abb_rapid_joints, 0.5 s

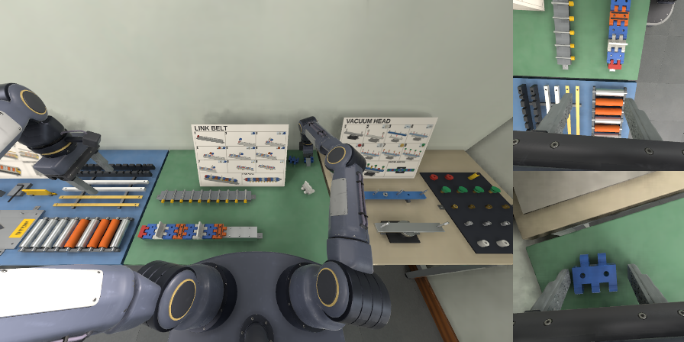R joints 9 79 18 31 -54 78 -67, 674 -287 18, -5 -24 -97, -98 21 0, 75. L joints -12 -5 -34 93 -22 84 66, 320 438 340, 0 0 -100, -100 4 0, 67. Torso joints 584. Base. Head 0 53. Camera 47 1 739, 60 0 -80, 0 -100 0
T_ROB_R: MoveAbsJ [9.0,78.9,18.4,31.3,-53.6,78.0,-67.2], vmax, fine, tool0;
T_ROB_R: g_MoveTo 74.6;
T_ROB_L: MoveAbsJ [-11.7,-5.2,-34.3,93.1,-21.6,83.7,65.7], vmax, fine, tool0;
T_ROB_L: g_MoveTo 66.6;
Set_torso [583.5];
Set_base [0.0,0.0,0.0];
Set_head [0.0,53.0];

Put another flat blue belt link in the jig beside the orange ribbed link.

T_ROB_R: MoveAbsJ [9.0,78.8,18.4,31.3,-53.6,78.0,-67.4], vmax, fine, tool0;
T_ROB_R: g_MoveTo 43.7;
Set_base [-0.1,0.2,0.0];
Set_head [0.2,52.9];
